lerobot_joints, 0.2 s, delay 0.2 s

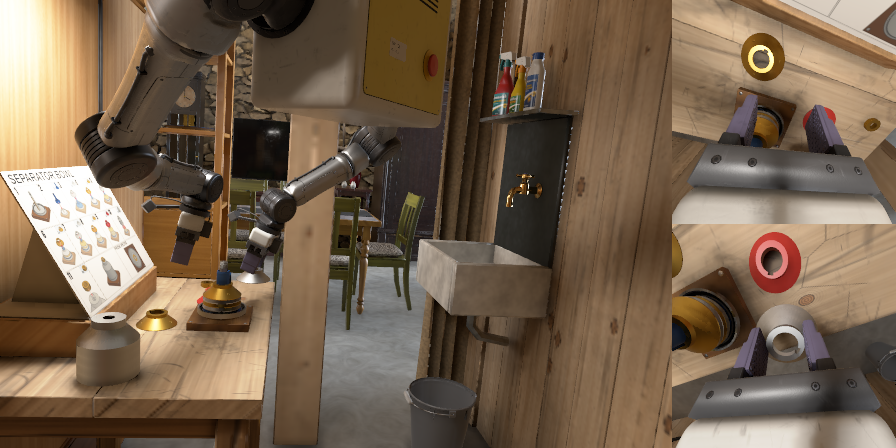R joints 49 51 -97 103 34 -45 -132, 430 -247 107, 32 16 -94, 45 -89 0, 45. L joints 51 -1 -86 68 40 -89 -60, 485 -65 148, 14 20 -97, 74 -67 -3, 61. Torso joints 582. Base. Camera -402 655 404, 54 -83 -14, -83 -55 7
{"right_j1.pos": 48.7, "right_j2.pos": 51.3, "right_j3.pos": -96.9, "right_j4.pos": 102.8, "right_j5.pos": 34.5, "right_j6.pos": -44.9, "right_j7.pos": -132.5, "right_grip.pos": 47, "left_j1.pos": 51.3, "left_j2.pos": -1.5, "left_j3.pos": -85.6, "left_j4.pos": 67.9, "left_j5.pos": 40.4, "left_j6.pos": -89.0, "left_j7.pos": -60.3, "left_grip.pos": 65, "t1.pos": 581.6, "forward.pos": 0.0, "left.pos": 0.0, "turn_left.pos": 0.0}

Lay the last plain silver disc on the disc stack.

{"right_j1.pos": 48.0, "right_j2.pos": 48.2, "right_j3.pos": -89.0, "right_j4.pos": 116.5, "right_j5.pos": 30.2, "right_j6.pos": -69.6, "right_j7.pos": -105.8, "right_grip.pos": 37, "left_j1.pos": 50.2, "left_j2.pos": -0.3, "left_j3.pos": -78.8, "left_j4.pos": 64.1, "left_j5.pos": 38.6, "left_j6.pos": -98.7, "left_j7.pos": -37.4, "left_grip.pos": 65, "t1.pos": 581.5, "forward.pos": 0.1, "left.pos": -0.1, "turn_left.pos": 0.0}
